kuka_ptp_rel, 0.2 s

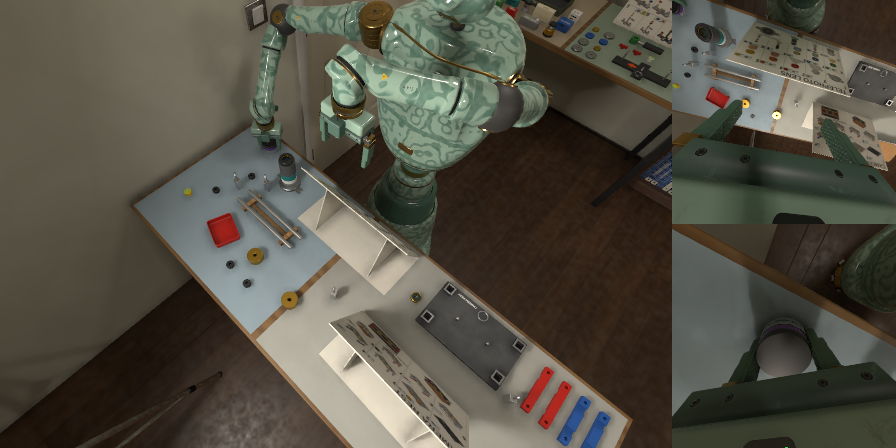R joints 74 72 -122 87 97 -45 -5, 331 -496 798, 0 1 -100, -59 81 1, 59. L joints 127 3 -101 65 164 -120 101, 476 -3 1294, 0 0 -100, 0 100 0, 110. Torso joints 408. Base. Camera 923 337 1941, -38 -30 -87, -65 76 2

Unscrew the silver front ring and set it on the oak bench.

R: PTP_REL {A1 -0.15, A2 -0.16, A3 0.04, A4 -0.28, A5 0.20, A6 0.10, A7 -0.22}
R: GRIP(72.8)
